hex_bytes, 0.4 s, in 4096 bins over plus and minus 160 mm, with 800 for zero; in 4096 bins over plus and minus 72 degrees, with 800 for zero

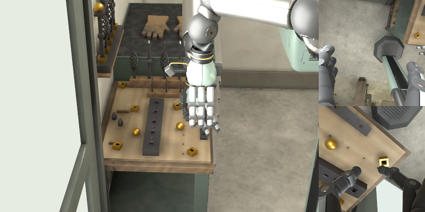R 112 1042 1592, 0 100 1, 62 0 -79, 30, tips 0 -29 144, 23 102 130, 0 19 144, -23 102 130. L 105 764 1236, 0 100 0, 3 0 100, 126, tips 0 76 145, 23 -74 147, 0 -74 147, -23 -74 147. Base. Camera 2025, 0 52 85, 100 1 0

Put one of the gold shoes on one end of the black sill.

6C4987A047F47F979FA02800800800800800800800800800800800800800800800800800800000800800800800800800800800800800800800800800800
